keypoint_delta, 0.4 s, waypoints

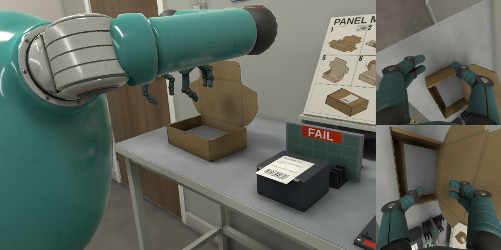R 26 194 965, 31 87 39, 61 -49 62, 51, tips 0 -39 146, 12 29 147, -12 29 147. L -117 241 1133, 25 94 23, 93 -30 21, 52, tips 0 35 145, 12 -34 147, -12 -34 147. Base. Camera 1192, -3 31 95, 100 9 0

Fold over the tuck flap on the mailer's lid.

R496450468558439588505432548t500512499i500490499m500490499 L500500500504499501496501499t500500500i500501500m500501500 B500500500
